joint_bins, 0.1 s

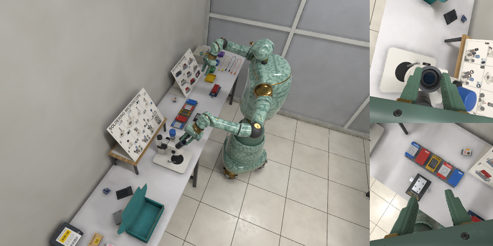R joints 104 16 -68 100 127 -124 -85, 470 -6 412, 32 18 -93, 50 -87 0, 46. L joints 84 81 -68 87 92 -80 -69, 539 592 314, 55 24 -80, 83 -24 50, 32. Torso joints 339. Base. Camera 427 1438 1443, 9 -66 -75, -99 -14 1

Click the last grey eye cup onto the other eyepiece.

128 129 128 130 129 128 129 106 130 131 130 133 131 123 131 73 128 128 128 128
